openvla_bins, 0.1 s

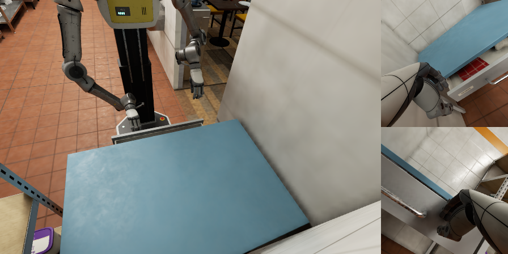R -320 30 1111, 17 97 15, 32 9 -94, 20, tips 16 33 134, 25 68 135, 7 69 136, -11 69 131. L 19 -201 1102, -10 66 74, -36 -72 59, 40, tips 14 -23 134, 25 -79 136, 7 -79 135, -12 -79 131. Base. Camera 1642, 10 -66 -75

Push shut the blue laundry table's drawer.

133 139 120 125 129 127 55 128 128 128 128 128 128 128 128 128 128 128 128 128 128 128 128 128 128 98 128 128 128 128 128 128 128 128 128 128 128 128 128 128 128
